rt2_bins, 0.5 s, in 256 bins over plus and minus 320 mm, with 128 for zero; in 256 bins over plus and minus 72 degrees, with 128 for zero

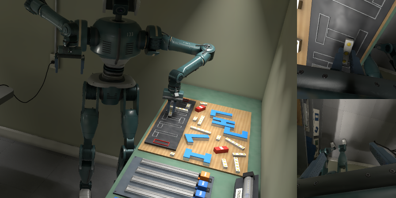R 406 -265 288, 0 0 -100, 0 -100 0, 110. L 354 299 60, -1 2 -100, -32 -95 -1, 17. Base. Camera 2158 -255 977, -89 20 -42, 17 98 12

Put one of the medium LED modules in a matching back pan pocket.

0 128 128 128 128 128 128 0 132 117 126 128 128 117 230 128 128 128
